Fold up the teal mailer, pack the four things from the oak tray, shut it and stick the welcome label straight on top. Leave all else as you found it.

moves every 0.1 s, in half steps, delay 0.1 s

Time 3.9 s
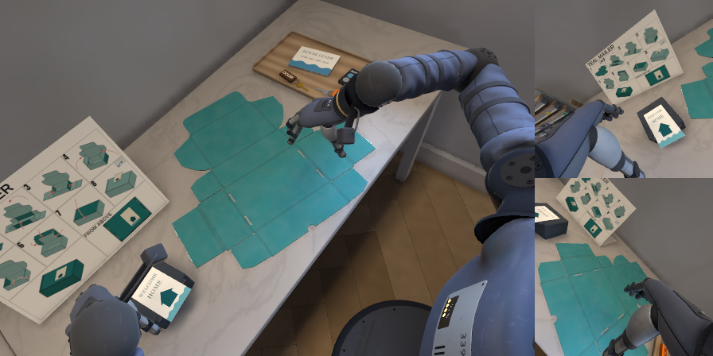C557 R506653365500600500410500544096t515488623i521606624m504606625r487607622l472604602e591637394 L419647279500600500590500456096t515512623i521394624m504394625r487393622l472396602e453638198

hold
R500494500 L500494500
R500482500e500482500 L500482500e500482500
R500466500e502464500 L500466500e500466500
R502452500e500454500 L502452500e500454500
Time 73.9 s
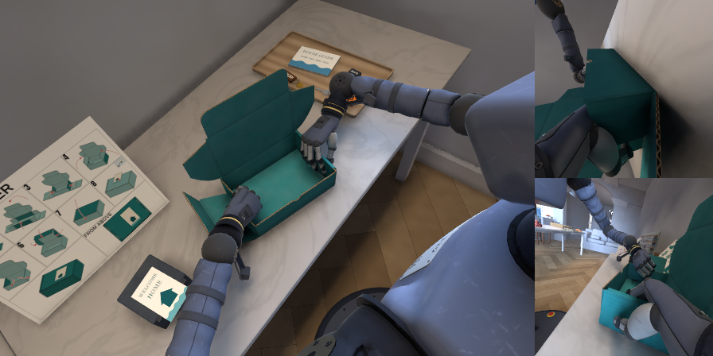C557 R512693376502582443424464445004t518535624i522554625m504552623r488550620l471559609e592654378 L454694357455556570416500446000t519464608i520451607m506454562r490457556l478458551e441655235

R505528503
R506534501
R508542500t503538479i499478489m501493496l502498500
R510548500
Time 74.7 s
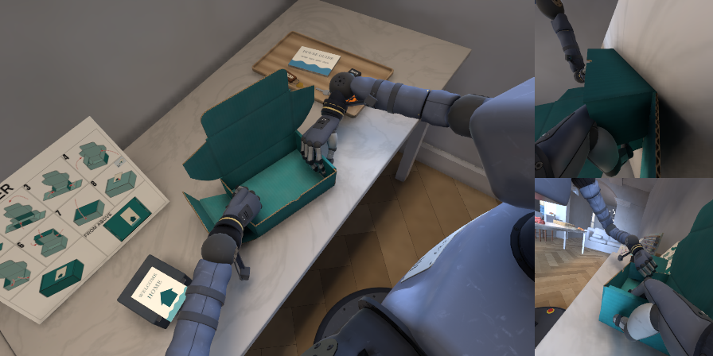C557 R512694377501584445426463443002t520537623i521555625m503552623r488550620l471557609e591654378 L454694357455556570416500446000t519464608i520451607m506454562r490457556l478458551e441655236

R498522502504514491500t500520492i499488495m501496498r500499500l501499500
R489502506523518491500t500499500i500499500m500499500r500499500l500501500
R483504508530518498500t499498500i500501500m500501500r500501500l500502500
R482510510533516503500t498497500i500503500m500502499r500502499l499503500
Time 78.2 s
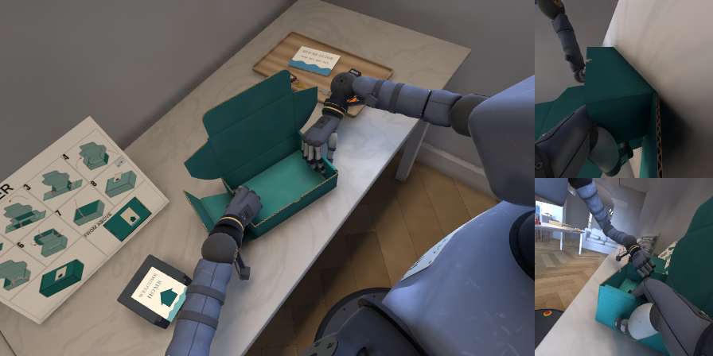C557 R512694377499583444425463445006t514533625i520554625m504552624r488552621l472553609e592654378 L454694357455556570416500446000t519464608i520451607m506454562r490457556l478458551e441655236

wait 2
R509544494t502518495i500491497
R511552494t502515496i500492498m500499500
Rt501513497i500493498
R511552492t501512497i500493498
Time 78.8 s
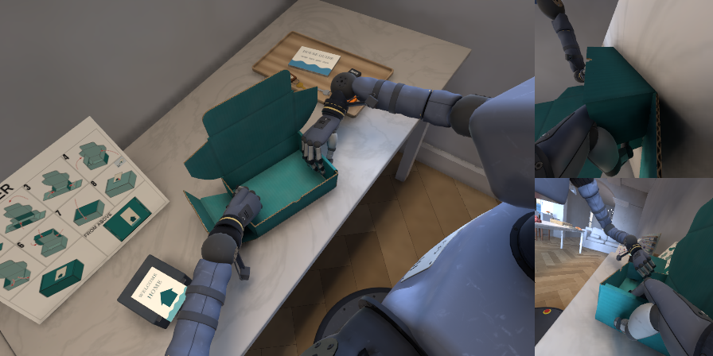C557 R512694377499584446426463445006t516533625i521555626m504552625r488552621l472553609e592654378 L454694357455556570416500446000t519464608i520451607m506454562r490457556l478458551e441655236

Rt500511497i500493498
R511550492t500511497i500494498
R511542494t500510497m500500499
R509532494
R507524496
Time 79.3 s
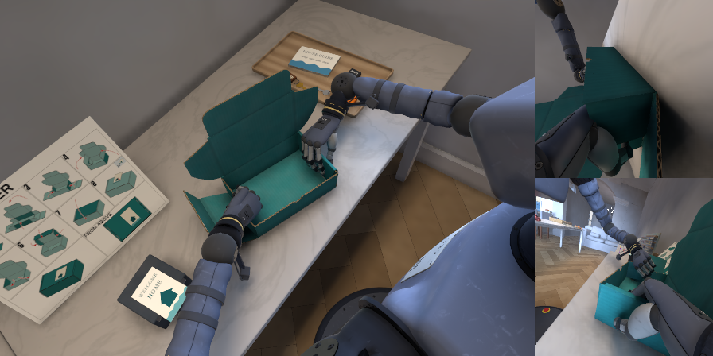C557 R511694377498584446425463445006t516533625i521555626m504552625r488552621l472552609e593654378 L454694357455556570416500446000t519464608i520451607m506454562r490457556l478458551e441655236

R505514497m500499500
R504506499
R504498501i499495498
R502500502t502510498
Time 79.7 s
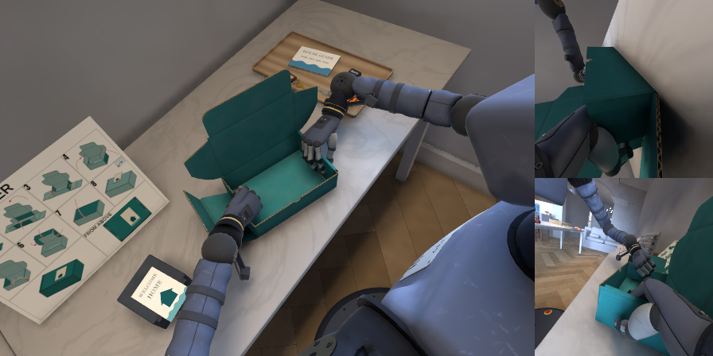C557 R512694377500583445425464445007t514532625i521555626m504553625r488552621l472552609e593654378 L454694357455556570416500446000t519464608i520451607m506454562r490457556l478458551e441655235

hold
hold
hold
Rt503515496i500494498l499500500
